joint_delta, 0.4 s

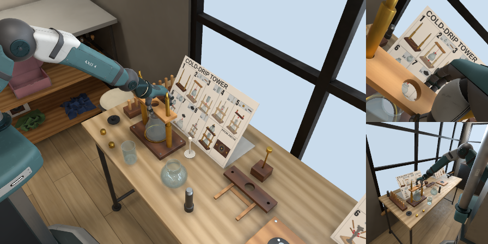R joints -78 46 92 3 1, 187 649 195, 0 5 -100, 23 97 5, 52, tips 14 13 124, 21 79 125, 4 80 125. Torso joints 677. Base. Camera 833 18 993, -46 55 -70, 77 64 0

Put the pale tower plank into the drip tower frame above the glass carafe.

R499508499494500485t499540487i499473493m501484496 B500500500
